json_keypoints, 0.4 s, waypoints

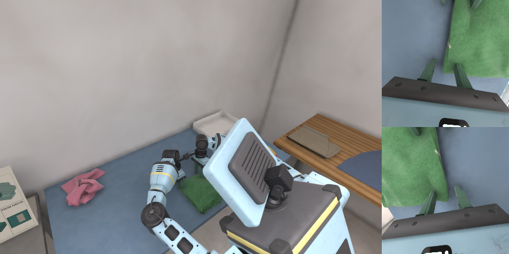R 597 -58 20, -16 16 -97, 99 -2 -16, 45. L 604 70 19, -15 -17 -97, -99 9 13, 45. Base. Camera 9 478 911, 64 -51 -57, -61 -79 2
{"right": {"points": [615.8, -77.2, 136.6, 564.8, -57.3, 25.0, 628.7, -58.6, 14.4]}, "left": {"points": [621.4, 90.9, 135.6, 571.8, 72.9, 23.1, 635.7, 67.2, 14.4]}, "base": [0.0, 0.0, 0.000]}

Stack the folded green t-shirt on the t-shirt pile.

{"right": {"points": [614.5, -76.7, 133.0, 564.4, -56.9, 22.0, 620.1, -58.0, 11.2]}, "left": {"points": [621.2, 90.3, 131.9, 571.9, 73.1, 20.2, 627.6, 67.9, 10.8]}, "base": [0.1, 0.0, 0.000]}
